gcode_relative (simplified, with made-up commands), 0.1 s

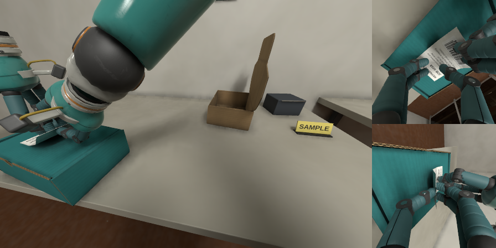R 427 272 915, 26 78 -57, 17 54 82, 0, tips 0 -4 144, 12 9 146, -12 9 146. L 452 334 907, 0 0 -100, -89 -46 0, 20, tips 0 19 145, 12 -18 147, -12 -18 147. Base. Head 0 30. Camera 199 0 1059, 87 0 -50, 0 -100 0

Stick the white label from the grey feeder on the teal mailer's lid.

T2 G91 G1 X-0.3 Y-0.3 Z-5.0 A0.0 B0.0 C0.0 S20.2
